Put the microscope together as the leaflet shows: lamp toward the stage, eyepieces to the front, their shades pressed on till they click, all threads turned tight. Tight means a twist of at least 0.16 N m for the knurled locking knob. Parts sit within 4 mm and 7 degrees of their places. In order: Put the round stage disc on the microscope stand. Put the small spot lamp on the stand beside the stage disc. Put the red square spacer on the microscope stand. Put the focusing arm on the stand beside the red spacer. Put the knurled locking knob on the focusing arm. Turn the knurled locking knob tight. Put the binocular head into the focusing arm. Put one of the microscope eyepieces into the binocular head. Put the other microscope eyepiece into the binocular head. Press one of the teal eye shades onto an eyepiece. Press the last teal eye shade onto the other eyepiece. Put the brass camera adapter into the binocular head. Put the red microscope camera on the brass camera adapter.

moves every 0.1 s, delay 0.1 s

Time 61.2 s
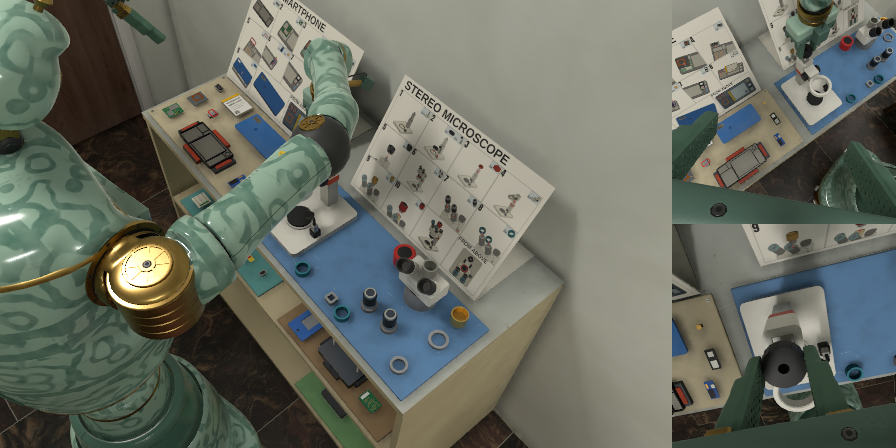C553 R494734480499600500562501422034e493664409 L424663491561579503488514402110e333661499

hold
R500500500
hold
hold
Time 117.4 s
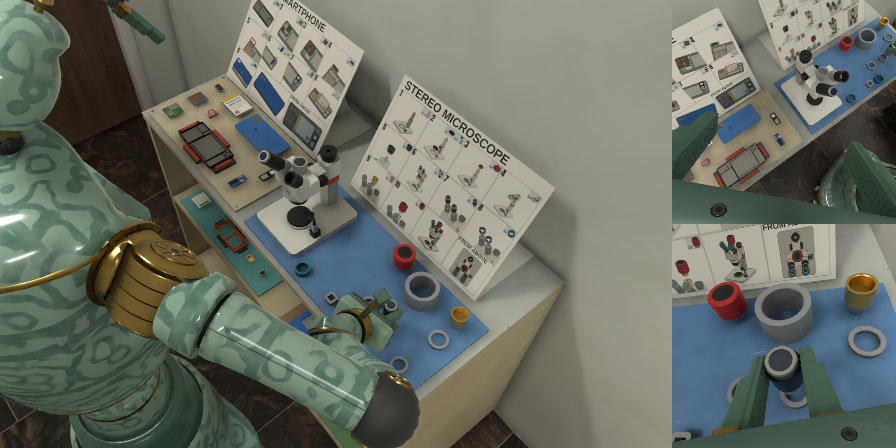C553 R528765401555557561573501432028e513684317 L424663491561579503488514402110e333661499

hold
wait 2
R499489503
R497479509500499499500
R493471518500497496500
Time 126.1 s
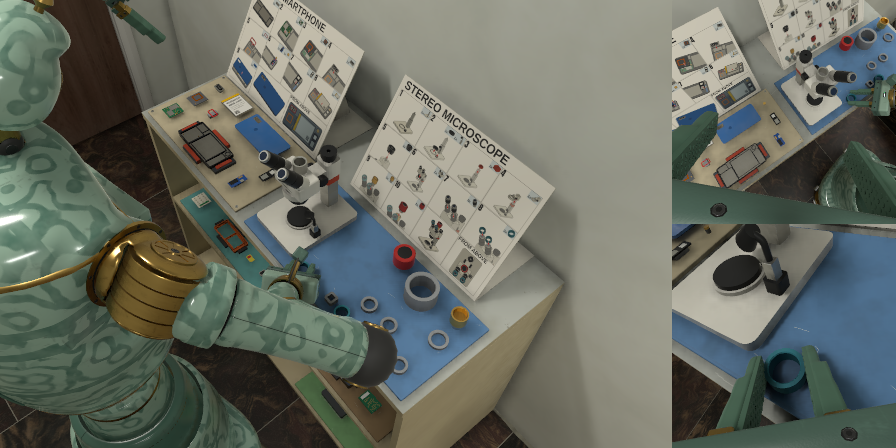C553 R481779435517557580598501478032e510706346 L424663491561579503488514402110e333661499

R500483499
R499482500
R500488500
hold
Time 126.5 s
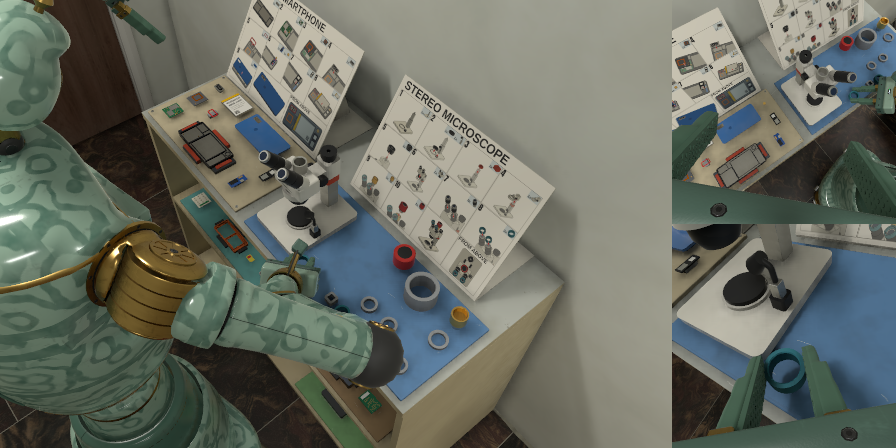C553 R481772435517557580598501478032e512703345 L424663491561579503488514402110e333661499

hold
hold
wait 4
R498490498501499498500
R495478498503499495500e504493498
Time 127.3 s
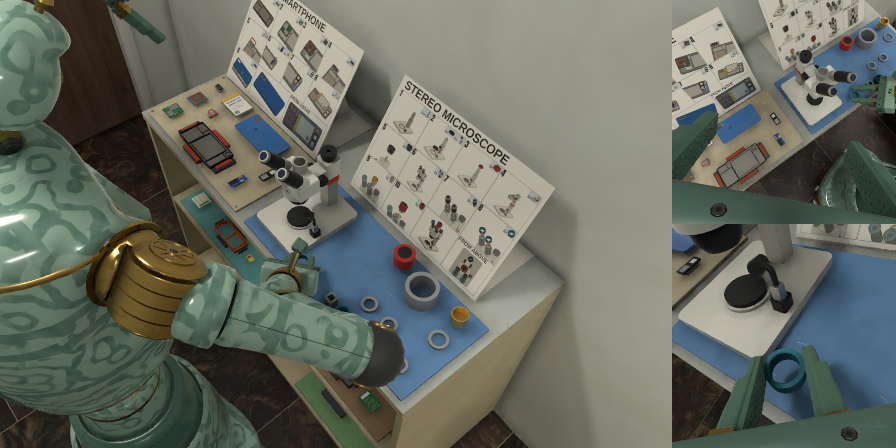C553 R481771435517556581598500479032e512702344 L424663491561579503488514402110e333661499

R491469498505498492500
R488465500507497489500
R485464503508496487500
R484464506509496486500
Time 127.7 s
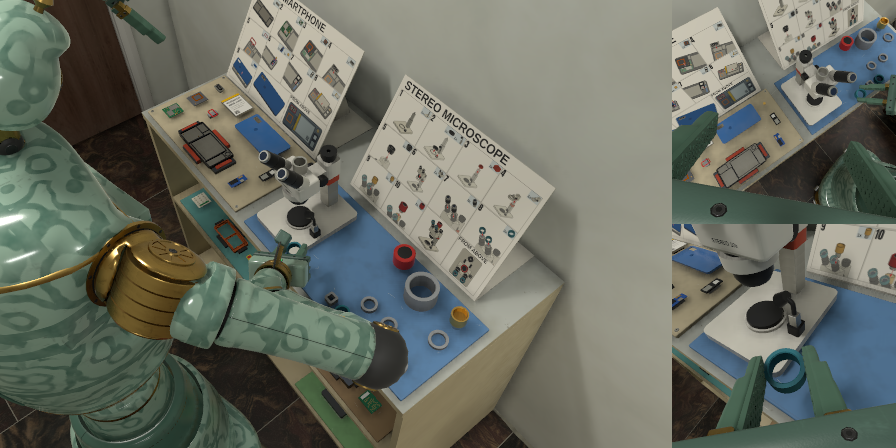C553 R476757435522546586598487482032e513701343 L424663491561579503488514402110e333661499

R484466508510496486500
R484467510510495486500
R484466512510495486500
R483465515510496486500e497505518
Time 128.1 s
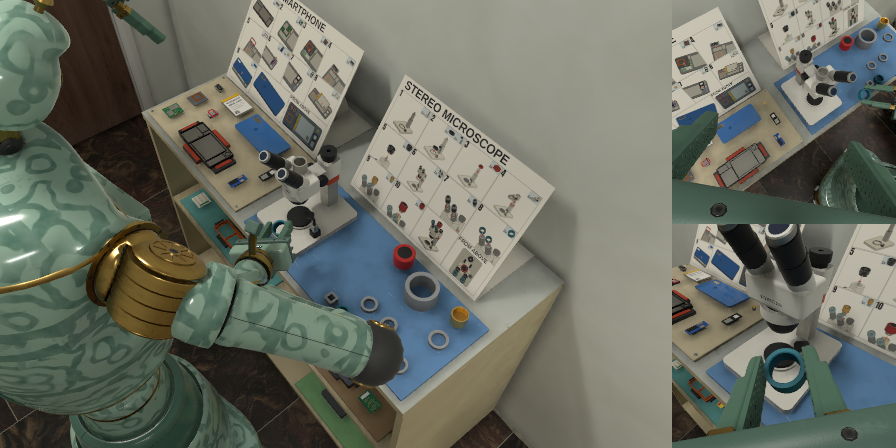C553 R469742439524529593594469486032e511704347 L424663491561579503488514402110e333661499

R482463519510496487500e497505523
R481461523509496489500e496504527
R483462528506498494500e495503530
R485465531e493501534
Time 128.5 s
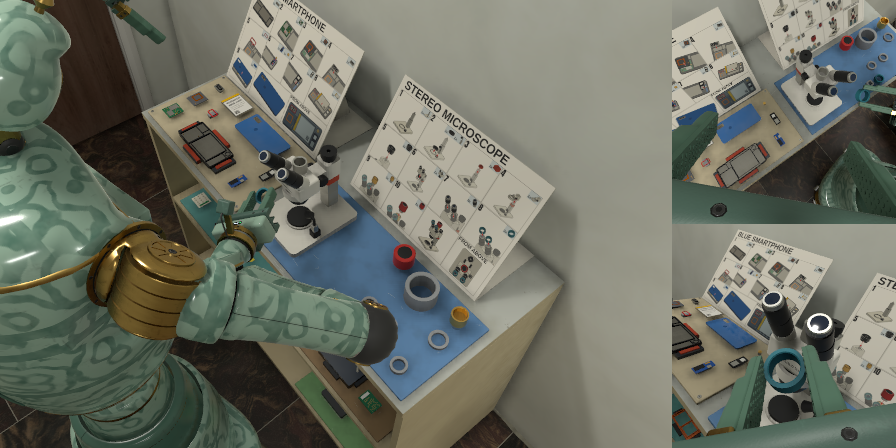C553 R462726448523514596589457485032e510705358 L424663491561579503488514402110e333661499

R488473533500500500500
R492481533
R499493526
R504503517
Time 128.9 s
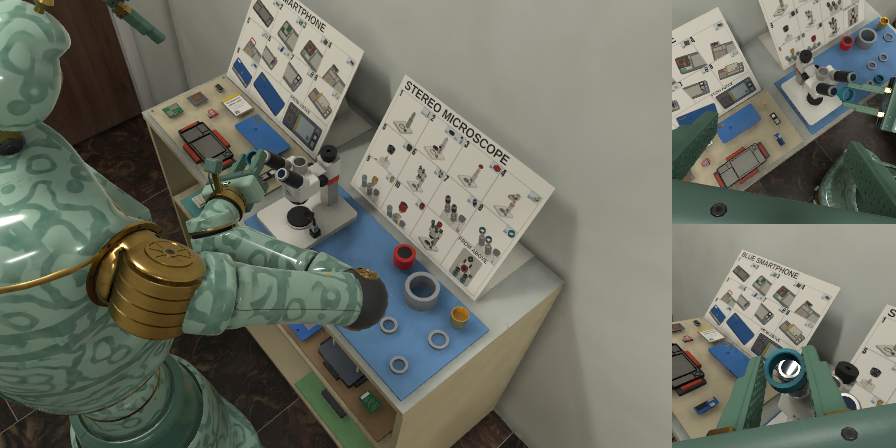C553 R459718462523514596589457485032e507705370 L424663491561579503488514402110e333661499

R504504508
hold
R500500499
hold
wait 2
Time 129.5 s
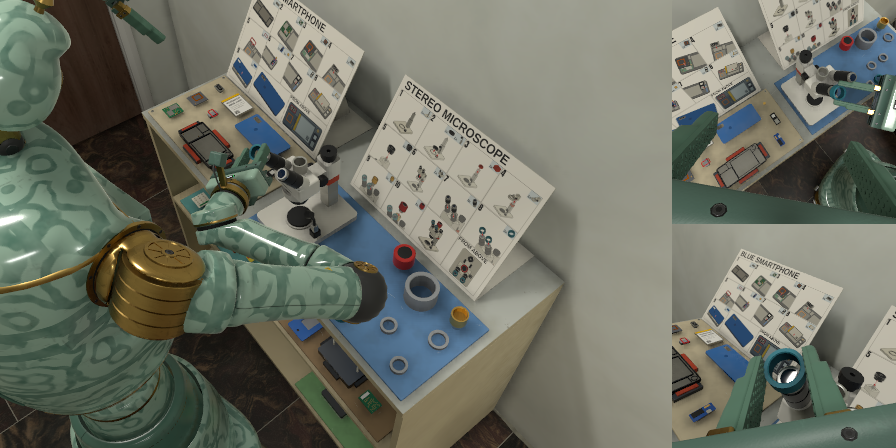C553 R460719464523514596589457486032e507704371 L424663491561579503488514402110e333661499

R500501499
R501502499501499500500
R503503500
R503504501
R503504502
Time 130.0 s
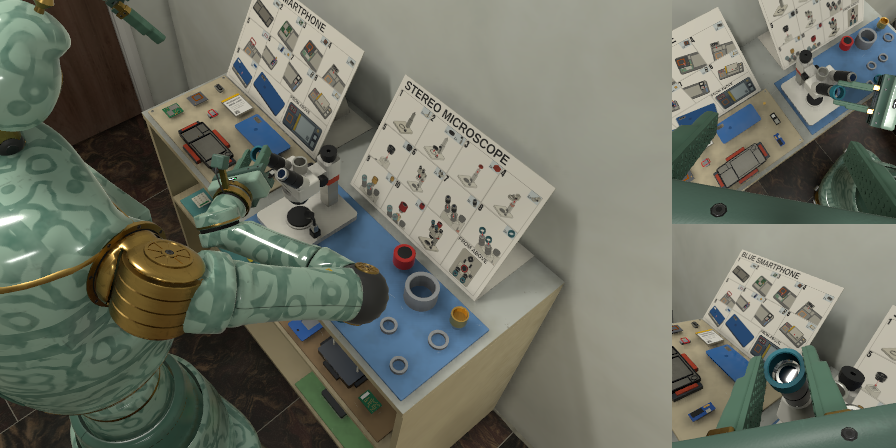C553 R461721464522514597589457486032e508704370 L424663491561579503488514402110e333661499

R502504502
R502503501
R502503501
R503505501
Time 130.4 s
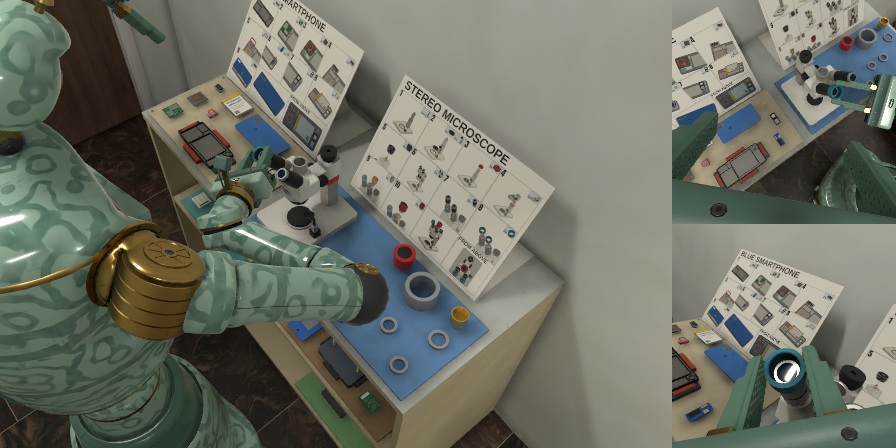C553 R462722465522513597589457486032e508704370 L424663491561579503488514402110e333661499

R503506502
R503505502
R504507502
R505509503
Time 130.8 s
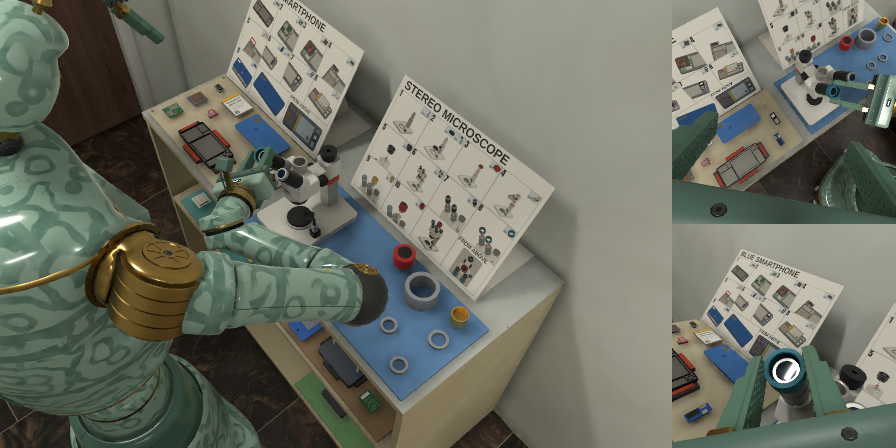C553 R462723465521512597589457486032e508704370 L423663490561579503488514402110e333661499

R505510503
R501501500499500500500
hold
hold
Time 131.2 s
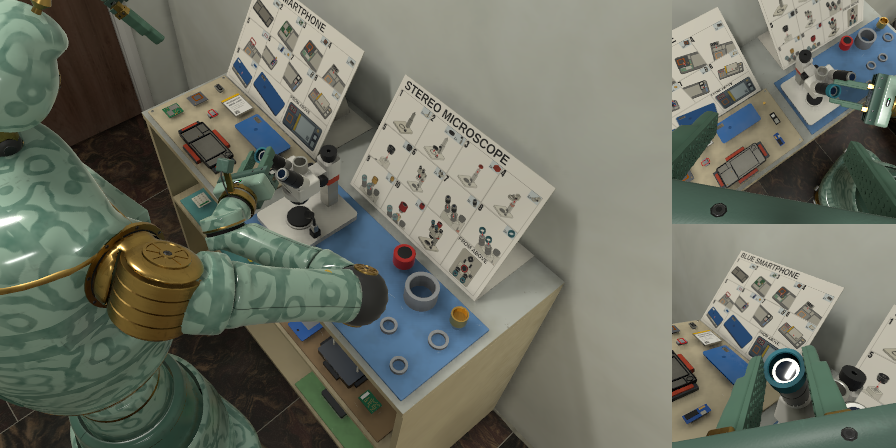C553 R462723465521512597589457486032e508704370 L424663491561579503488514402110e333662499

hold
hold
hold
R500500500500500500500
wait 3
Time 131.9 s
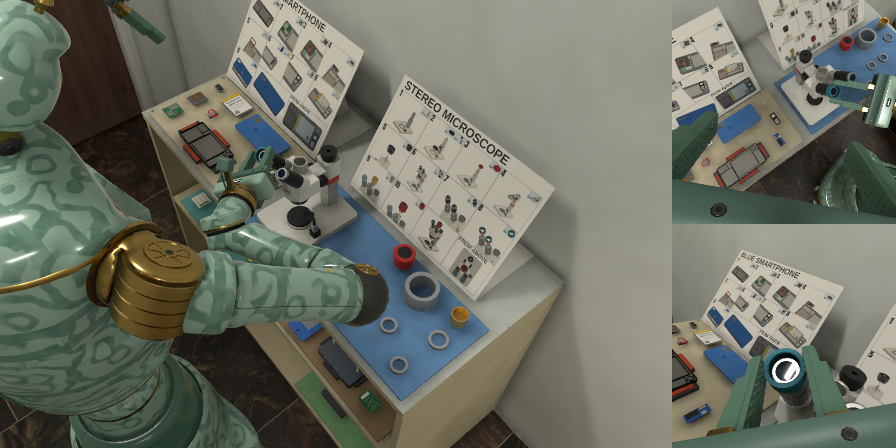C553 R462723465521512597589457486032e508704370 L424663491561579503488514402110e333661499

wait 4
R500500500500500500511
hold
hold
R497496494499500500500
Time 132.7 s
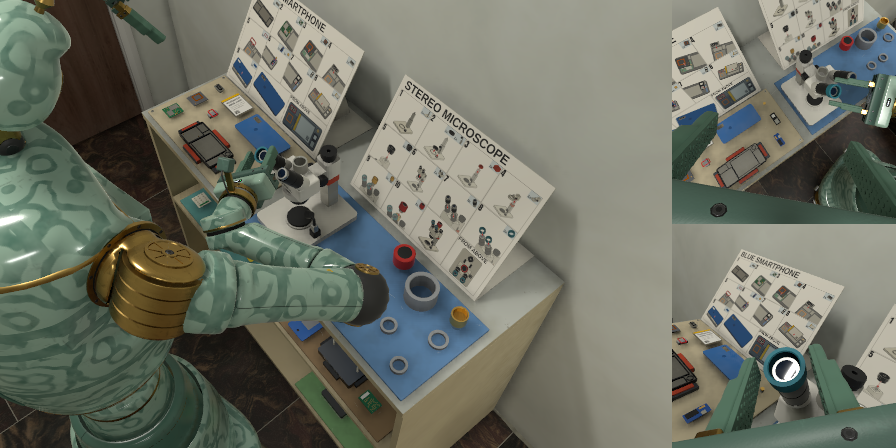C553 R462723465521512597589457486043e508704370 L424663491561579503488514402110e333661499

R494492485
R498495474499501501500
R506501464
R514510460
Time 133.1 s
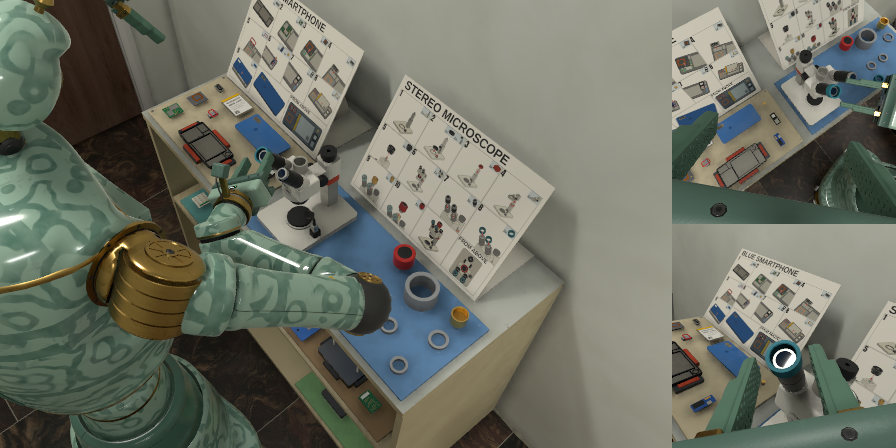C553 R462722455522514597589457486043e510704362 L424663491561579503488513402110e333661499

R521517460501500500503
R524522461499500501500
R526524461497501503500e509483459
R527527462494503507500
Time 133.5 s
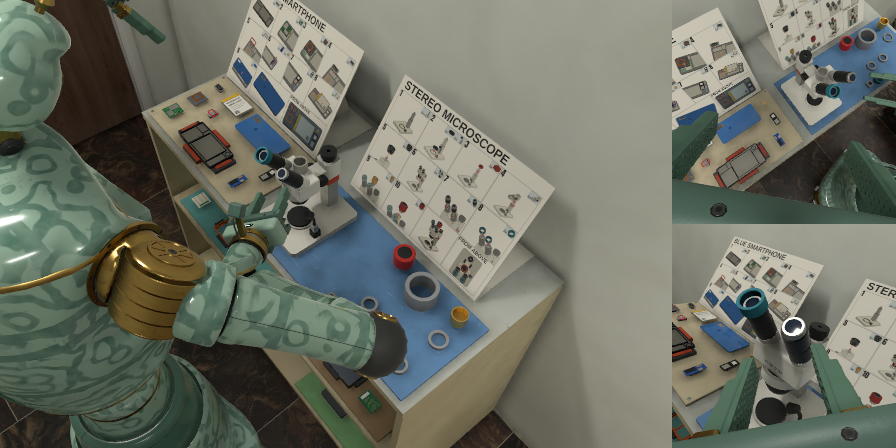C553 R472730438522516596590459486046e514699344 L424663491561579503488514402110e333662499

R527528464491504510500
R526528465490504512500
R525527466490504513503
R525527467490505513500
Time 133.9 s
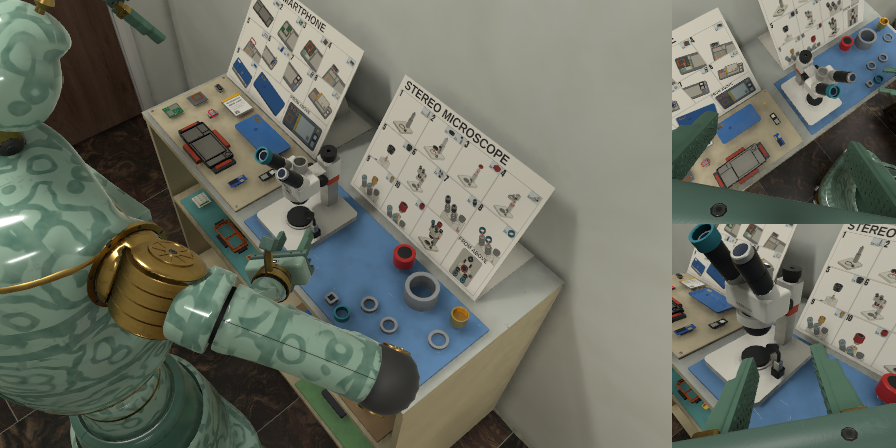C553 R483742423523533592595473486048e515690327 L424663491561579503488514402110e333662499

R524527469490505513500
R523528469490505514500
R525530468490504514500
R524531469491504513500
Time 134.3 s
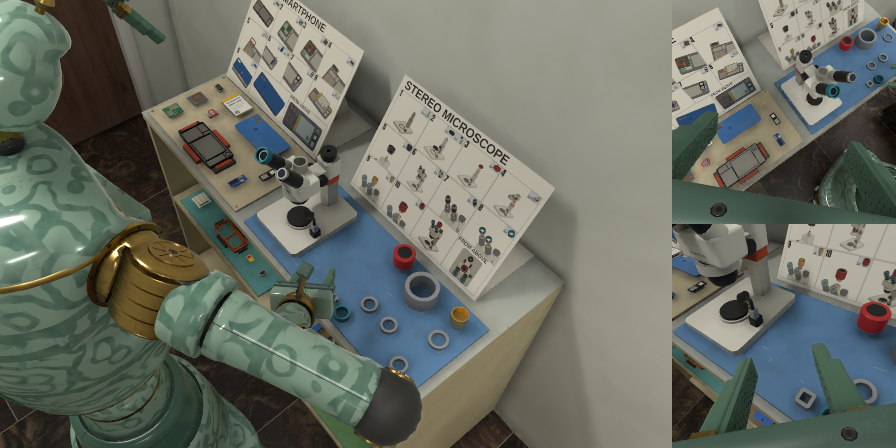C553 R493755410520550584598491482049e513682316 L424663491561579503488514402110e333662499

R523532473493504511500
R519530482495502507500
R513525492497501503500
R506516499e503506510
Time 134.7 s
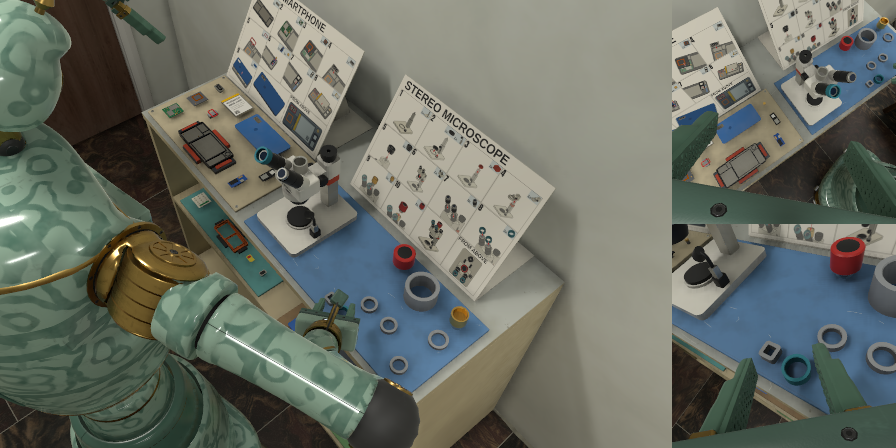C553 R501767402517558580598501478049e512682314 L424663491561579503488514402110e333662499

R502507500
R500501500500500500500
hold
R500499500
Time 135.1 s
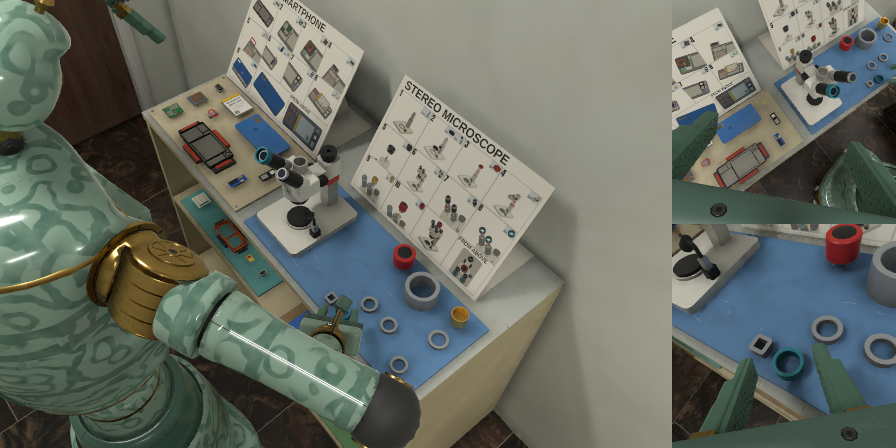C553 R502769402517558580598501478049e513682316 L424663491561579503488514402110e333662499

R501504504
R501512509501500500500
R501518511
R501518510501500499500
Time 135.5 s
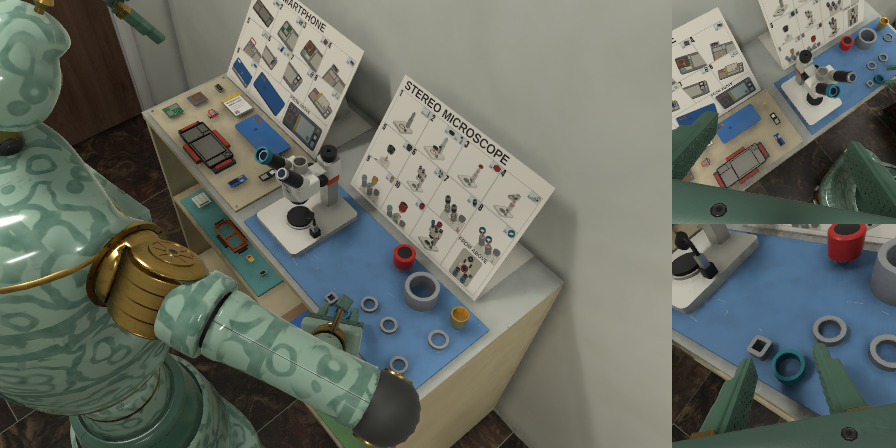C553 R502774405517557580598501478049e514686320 L424663491561579503488514402110e333662499

R501516508
R501513506
R501508504
hold
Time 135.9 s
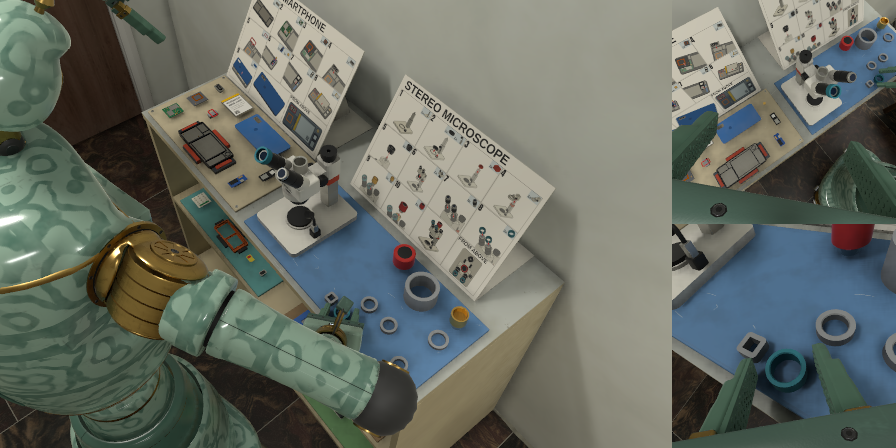C553 R503779408518557581598501478049e514691325 L424663491561579503488514402110e333661499

hold
R500499499500500500460
R500500500500500500460
R500500500500500500460
R500500500500500500490
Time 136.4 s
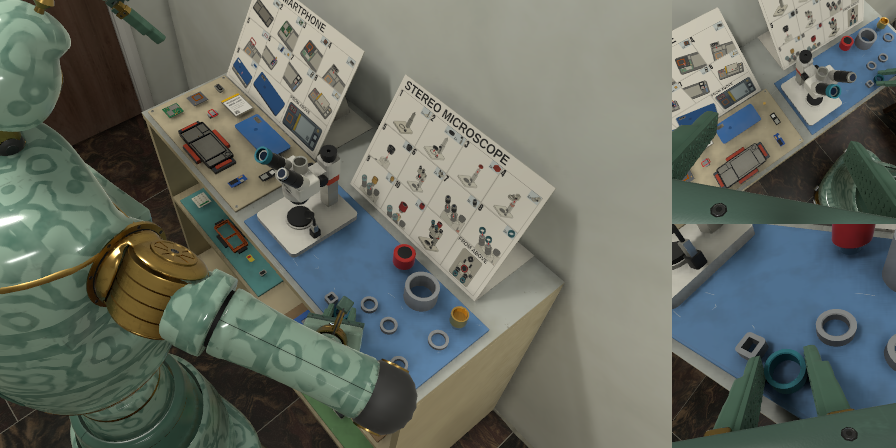C553 R503780408518557581598501478032e514691325 L424663491561579503488514402110e333662499

R500499500500500500490
R500496500500500500490
R500490500
R500484500
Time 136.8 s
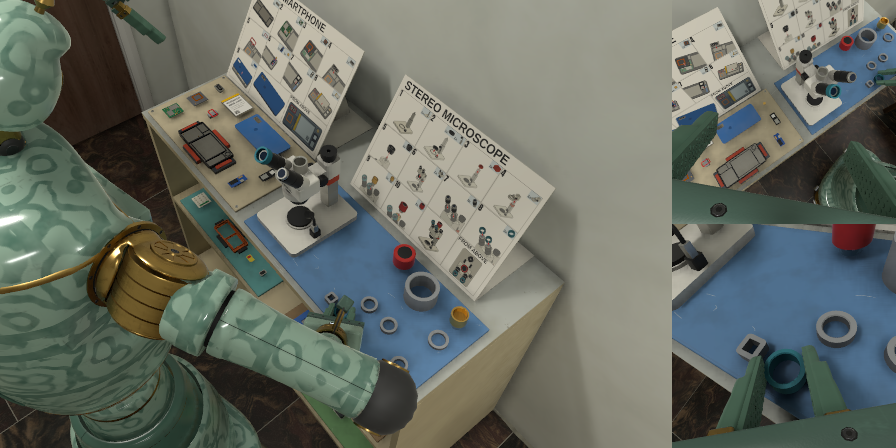C553 R503778408518557580598501478032e514690324 L424663491561579503488514402110e333662499

R499481500
R499485499
hold
hold
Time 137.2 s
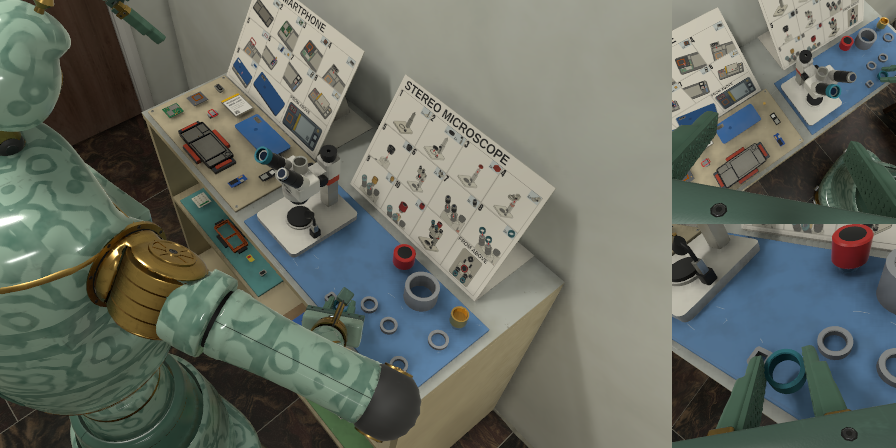C553 R503772408518557580598501478032e514686321 L424663491561579503488514402110e333662499

R500498501
R500489504
R501478508501500499500
R502468516502500497500
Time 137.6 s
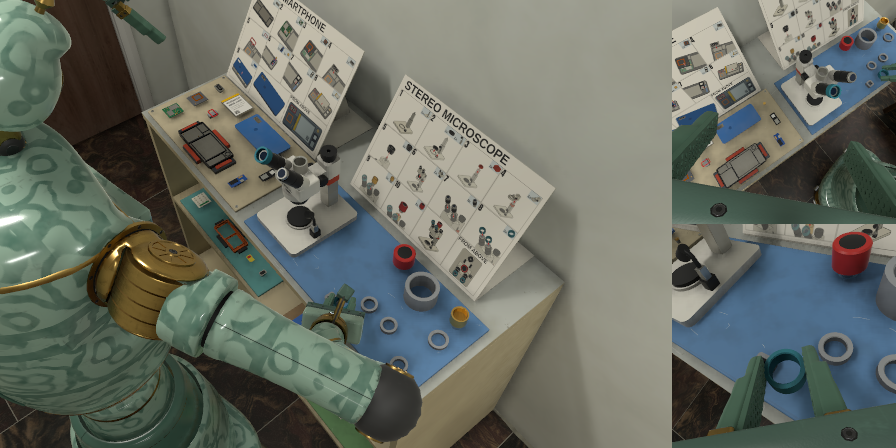C553 R503767410518556581598500478032e514684320 L424663491561579503488514402110e333662499

R502462524504500495500
R500459530506500493500
R499457532507500492500e506494512
R497457533508500491500
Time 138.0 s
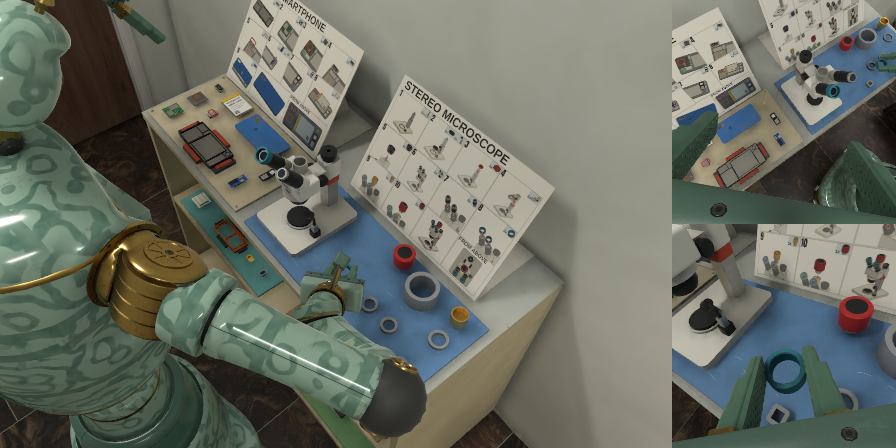C553 R503750421523548585597493478032e516681322 L424663491561579503488514402110e333662499

R495458534508500490500
R492459535508500489500
R489459535509500489500
R485460534509500489500
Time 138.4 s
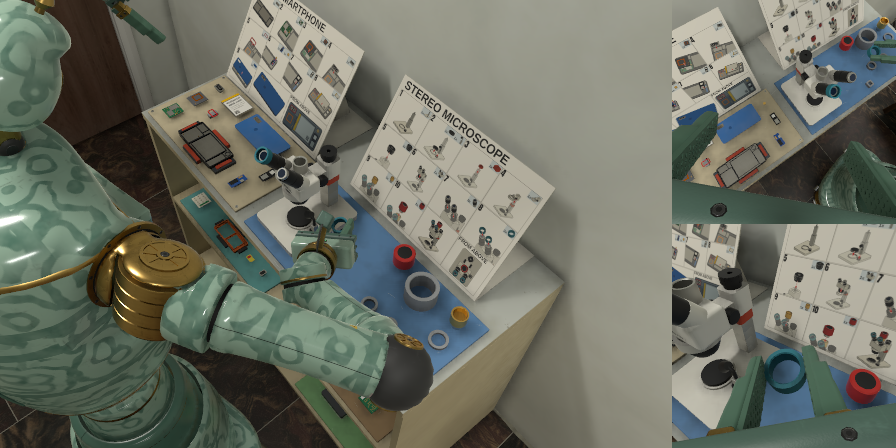C553 R500733436529534589595480477032e518682332 L424663491561579503488514402110e333662499

R481461533509500490500
R475464532509500490500e501511539
R469468529508500490500e498513543
R461475522508500491500e493520543
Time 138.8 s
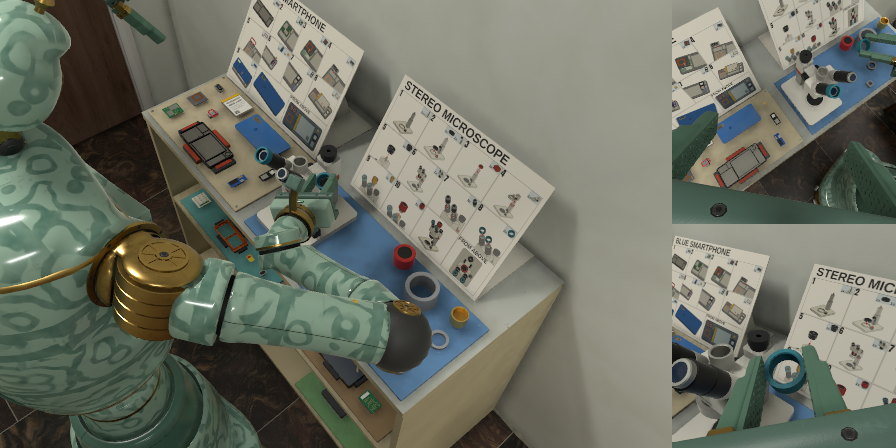C553 R490717450533518593591469474032e519687348 L424663491561579503488514402110e333661499

R456483514507500493500
R457495504505500495500
R462506496
R475514494501500499500
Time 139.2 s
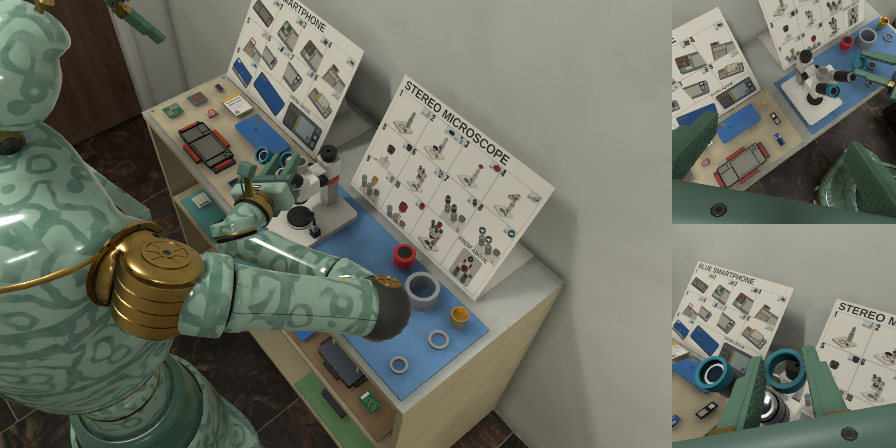C553 R472715453534509593589464471032e513699361 L424663491561579503488514402110e333661499

R489515496
R498510499
R500504500
hold
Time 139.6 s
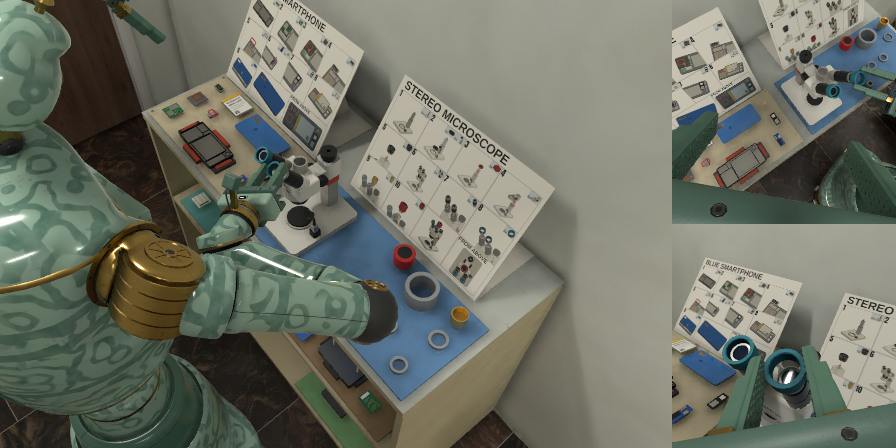C553 R470719452534509593589464471032e511703362 L424663491561579503488514402110e333661499

hold
hold
R502501500
R504502501
R503503502
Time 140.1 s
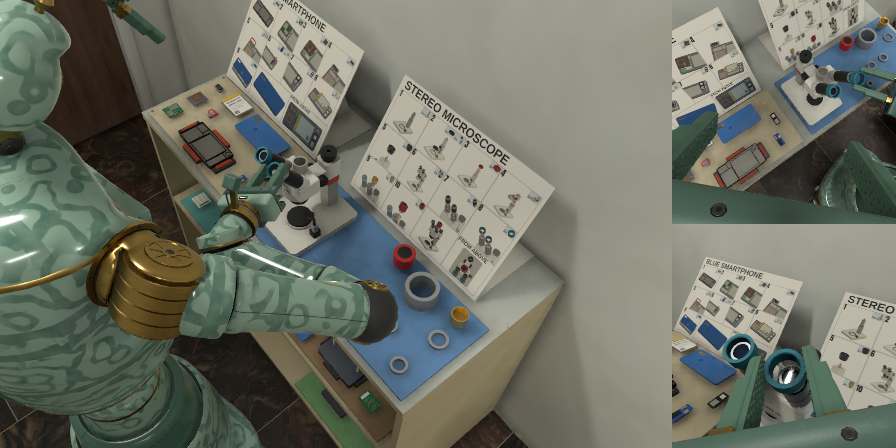C553 R470720452534509593589464471032e511702362 L424663491561579503488514402110e333661499

R503503502
R502504502
R502504501
R502504501
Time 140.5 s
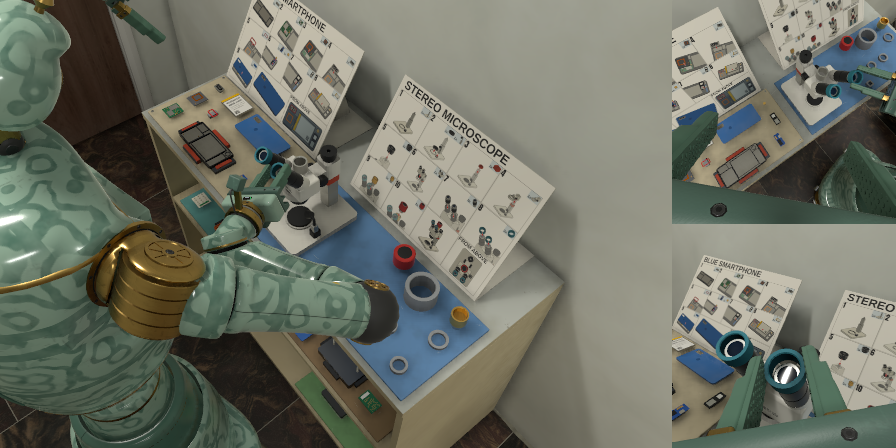C553 R471721453534509593589464471032e511702362 L424663491561579503488514402110e333661499

R502504501
R502504502
R503504502
R504506503500500500500
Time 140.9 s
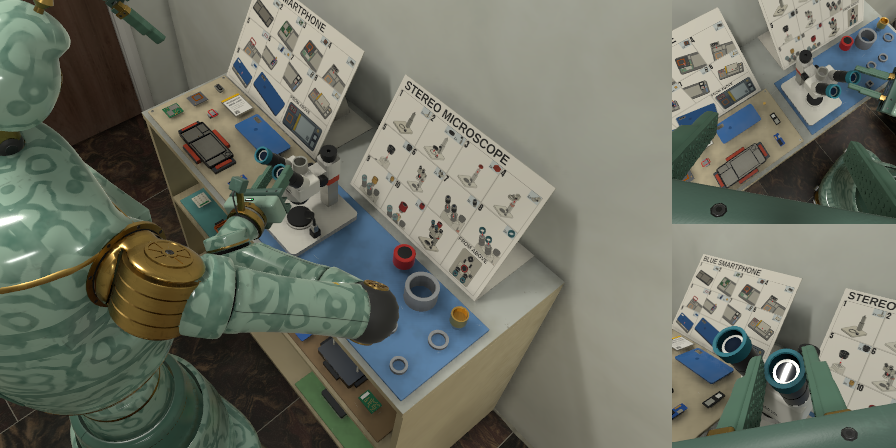C553 R472722453534508594589464471032e511702361 L424663490561579503488514402110e333661499

R505507503
R505509504
R501500501499500500500
hold
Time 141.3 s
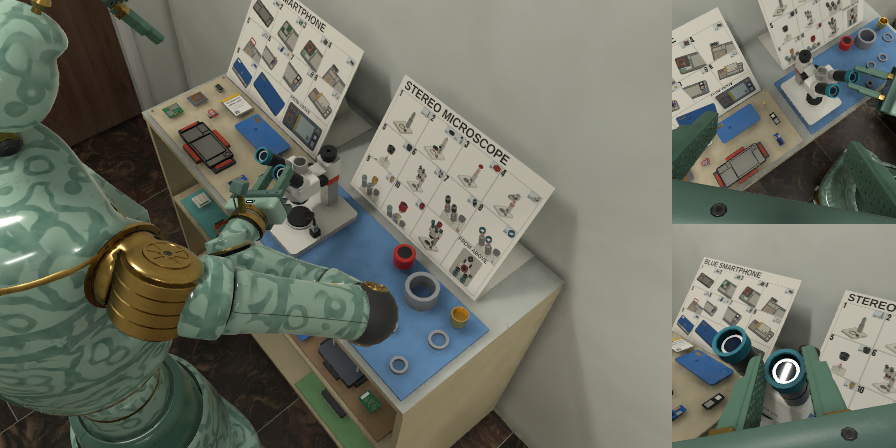C553 R472723453534507594588464471032e511702361 L423663490561579503488514402110e333662499

hold
hold
hold
hold
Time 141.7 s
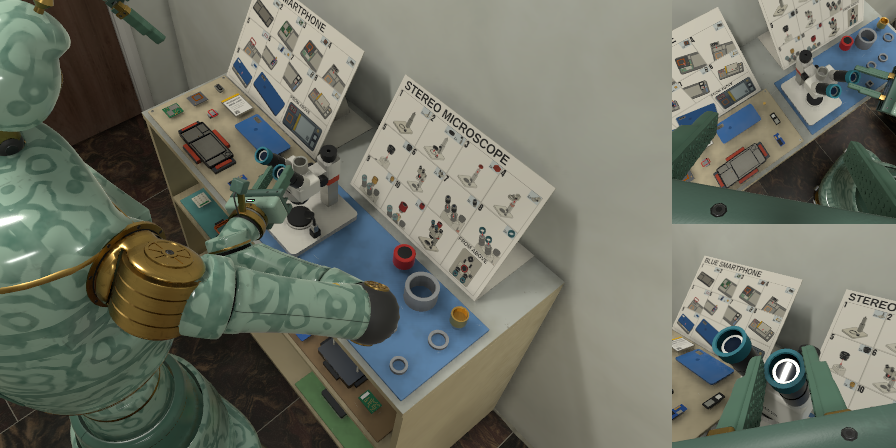C553 R472722453534508594589464471032e511702361 L424663490561579503488514402110e333661499

R500501501499500501511
hold
hold
R500499499
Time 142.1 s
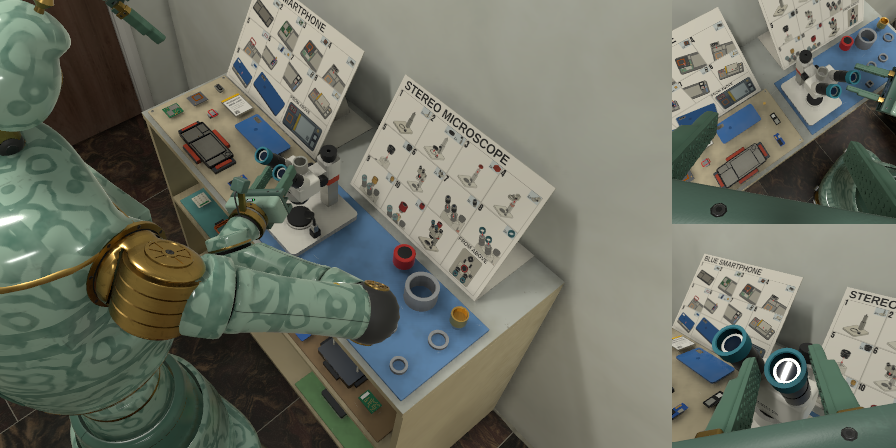C553 R472723454534509594589464472043e511702361 L424663491561579503488514402110e333661499

R498497496
R495492488
R497491480
R511496472
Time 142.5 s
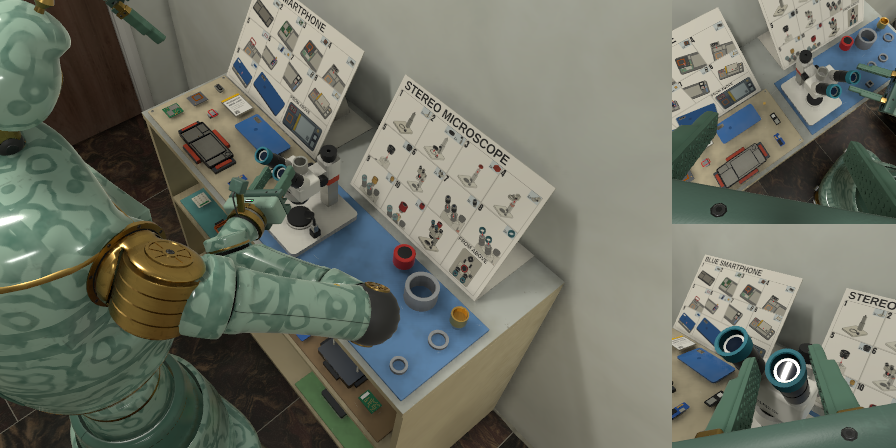C553 R471721450534509594589464472043e512702358 L424663491561579503488514402110e333661499

R526503468
R537508469
R542512472500501500503e510472458
R543514475e506473462
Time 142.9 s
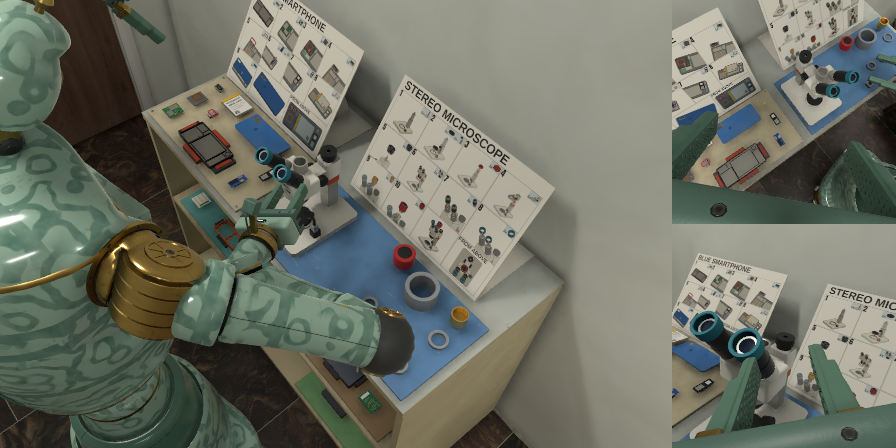C553 R483723438534509594589464471043e517692340 L424663491561579503488514402110e333662499

R544516476498503502500e502477464
R544517475495507505500e499481469
R544517476493511508500e498484475
R541516478492512509500e498486480
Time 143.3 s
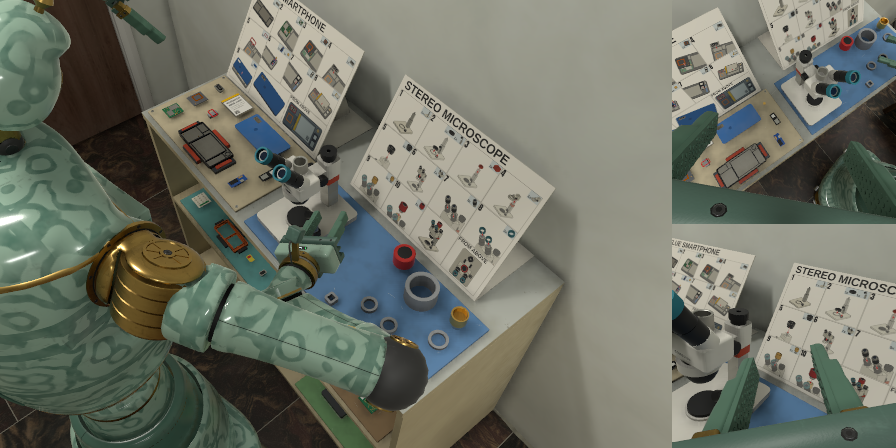C553 R502730427540515591588467467046e517683326 L424663491561579503488514402110e333661499

R537515480492513509503
R535515481492513510500
R533514482493513511500
R532514482494513511500
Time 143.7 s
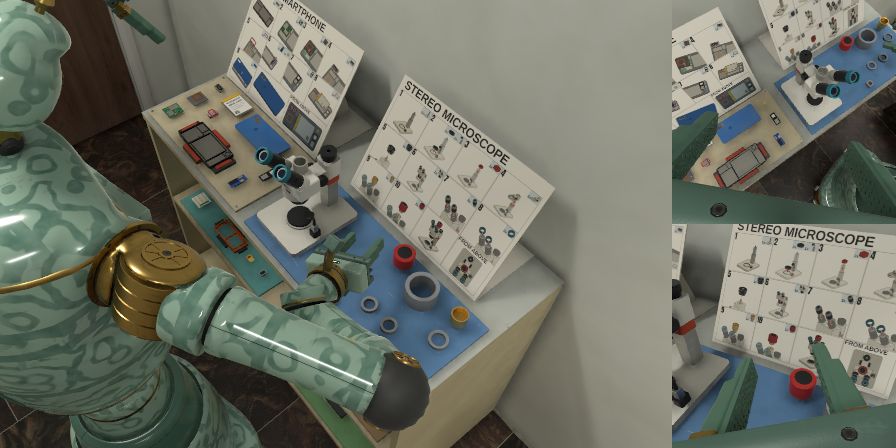C553 R518736419552531580585476454049e516679320 L424663491561579503488514402110e333662499

R531514482494513511500
R531515482494512511500
R531514482495512511503
R531515482496513512500
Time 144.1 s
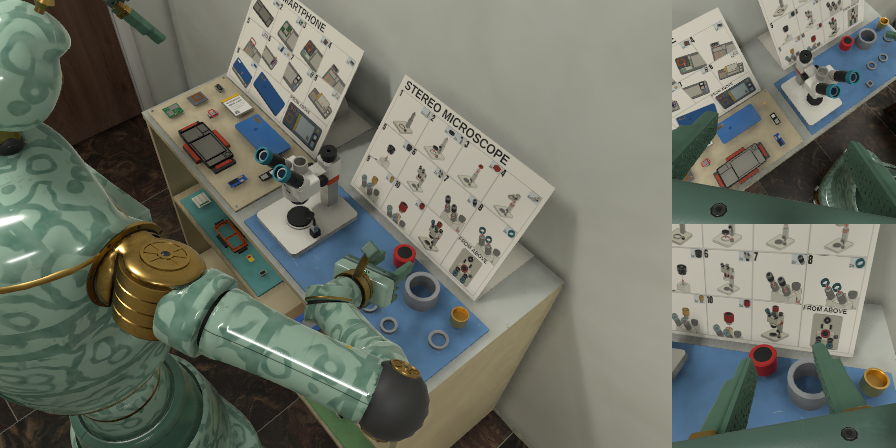C553 R531743411558547566579486440049e515676317 L424663491561579503488514402110e333662499

R532516482496513512500
R534517482496512512500
R536519482497512512500
R536521482498511511500
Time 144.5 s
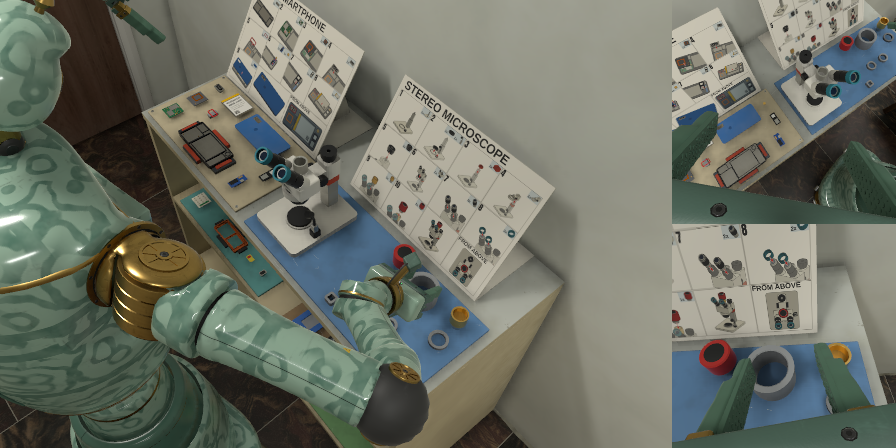C553 R545750403559561553569496427052e515674316 L424663491561579503488514402110e333662499

R532522486499509508500e504499509
R524520492499505504500e504503511
R515515498e503505510
R505509499
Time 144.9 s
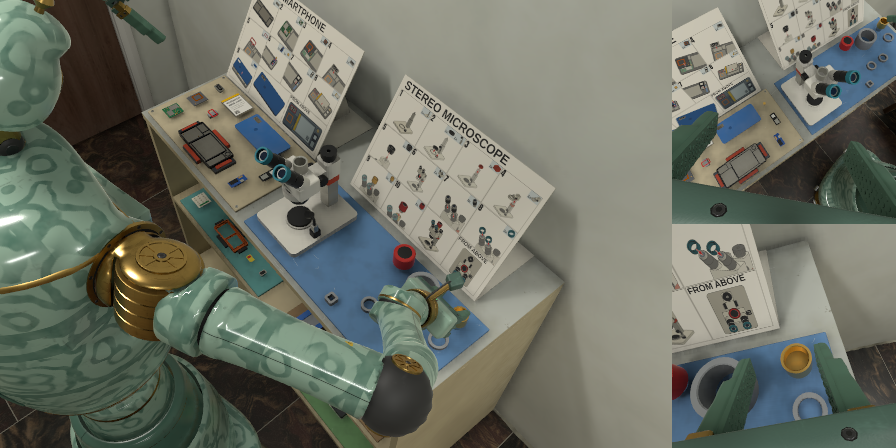C553 R558759399558567546561502420052e516676320 L424663491561579503488514402110e333661499

R501502500500500500500
hold
hold
R503509502
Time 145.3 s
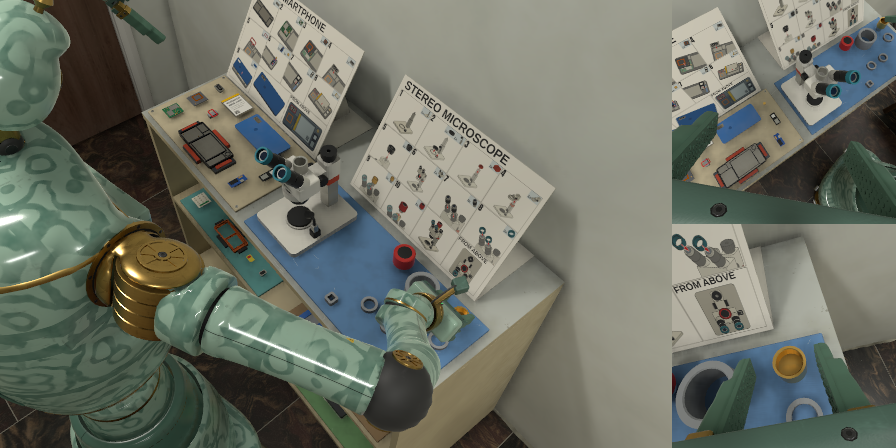C553 R559761399558567546561502420052e516676320 L424663491561579503488514402110e333661499

R506518504
R506521506
R506518505
R505514504500500499500
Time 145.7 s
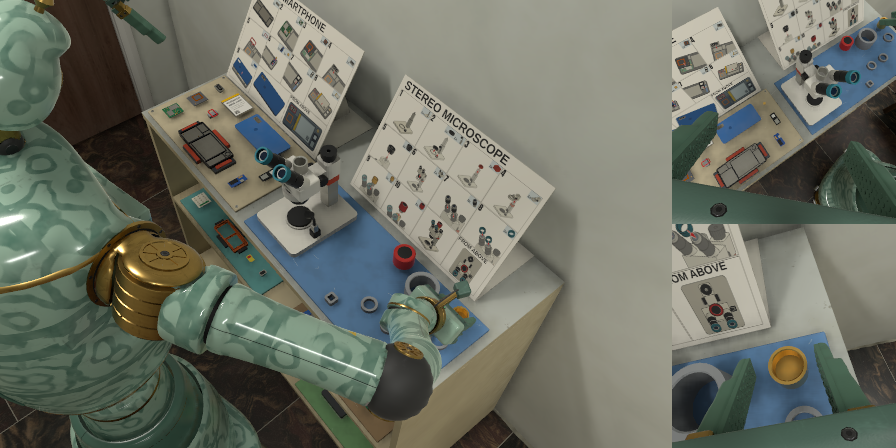C553 R562769401558567546561502420052e517681326 L424663491561579503488514402110e333661499

R504511502
R502506501
hold
hold
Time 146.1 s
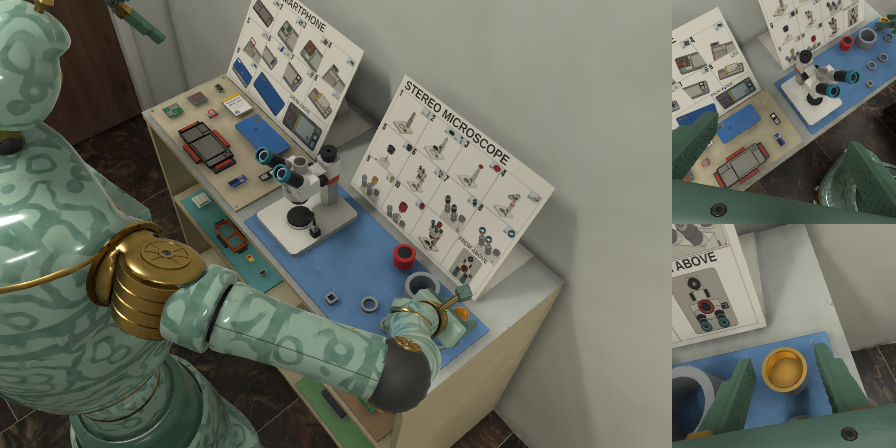C553 R563772402558567546561502420052e517683328 L424663491561579503488514402110e333661499

R499499500500500500460
R499500500500500500460
R500500500500500500465
hold
R500499500
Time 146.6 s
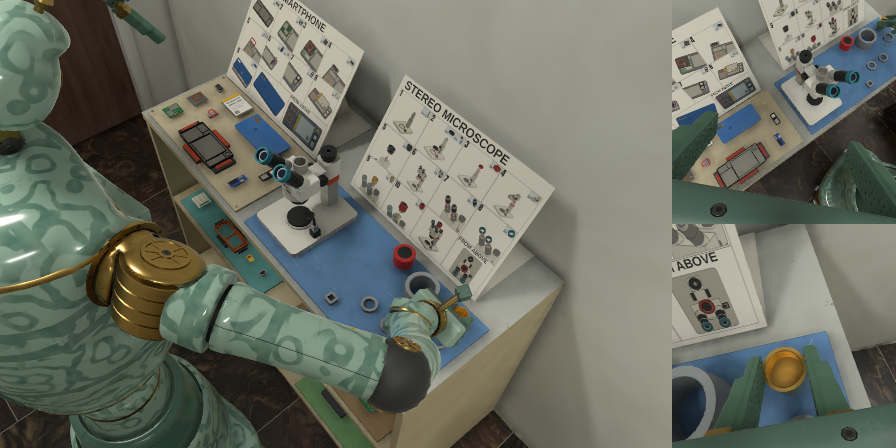C553 R563772402558567546561502420034e517683329 L424663491561579503488514402110e333661499

R500493500
R500487500
R500483499
R500482499
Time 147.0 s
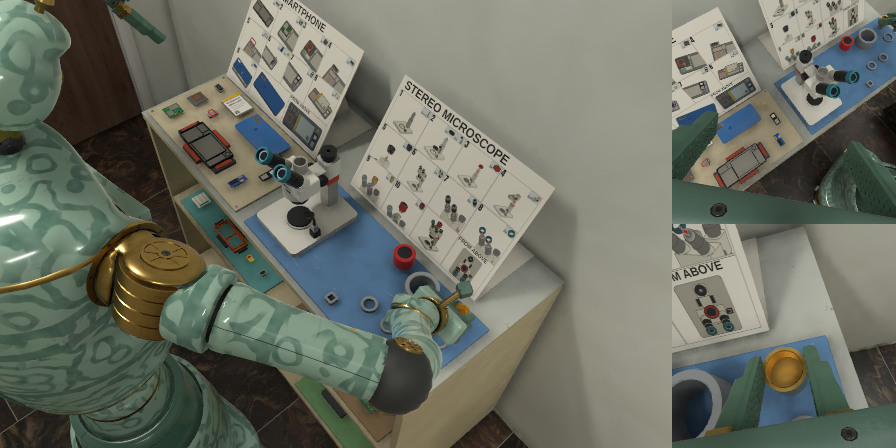C553 R563768402558567546561501420034e517680326 L424663491561579503488514402110e333661499

R500488500
R500495500
hold
hold
R496490503
